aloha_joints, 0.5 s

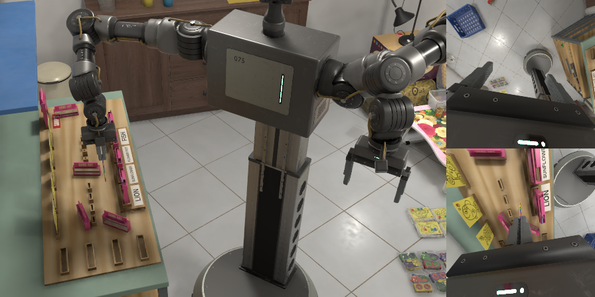R joints 85 81 -112 123 -67 -15 85, 314 -486 214, 0 0 -100, -70 72 0, 3. L joints -14 138 21 115 -67 42 139, 409 433 572, 0 0 -100, 0 -100 0, 110. Torso joints 925. Base. Camera 1414 578 1439, -69 -37 -62, -49 87 2
[-0.239, 2.411, 0.369, 1.999, -1.175, 0.726, 2.418, 1.00, 1.491, 1.417, -1.960, 2.146, -1.176, -0.262, 1.479, 0.03, 0.925, 0.000, 0.000, 0.000]

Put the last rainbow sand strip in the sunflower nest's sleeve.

[-0.242, 2.412, 0.369, 1.996, -1.174, 0.726, 2.416, 1.00, 1.528, 1.668, -1.884, 2.329, -1.305, -0.239, 1.413, 0.00, 0.925, 0.000, 0.000, 0.000]
